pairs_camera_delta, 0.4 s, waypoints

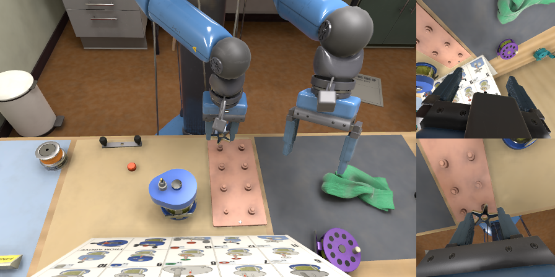R 31 -12 668, -5 61 79, -100 -2 -4, 49. L 205 35 510, -5 91 41, 79 29 -54, 94. Base. Camera 600, 4 -61 -79

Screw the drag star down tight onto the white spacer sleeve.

R: position x=-36 y=-5 z=-82 rotation rx=+0.2 ry=-0.1 rz=+0.1 grip=-9 | L: position x=-48 y=+1 z=-3 rotation rx=-2.5 ry=+35.3 rz=+27.4 | base forward=+0 left=+0 turn_left=+0.0
